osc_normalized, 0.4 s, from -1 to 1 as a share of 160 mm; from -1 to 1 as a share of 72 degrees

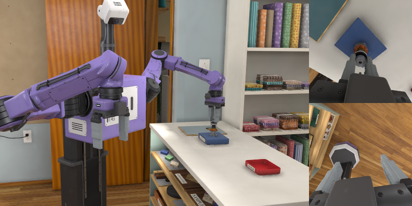R 414 -356 232, 0 0 -100, 0 -100 0, 94. L 276 548 119, 0 -1 -100, 99 -14 0, 25. Base. Camera 1087 -1040 506, -59 79 -17, 80 61 1

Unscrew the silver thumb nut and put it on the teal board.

[0.000, 0.000, 0.000, 0.000, 0.000, 0.000, -1.00, -0.002, 0.001, 0.001, -0.002, -0.001, 0.672, 0.68, 0.000, 0.000, 0.000]
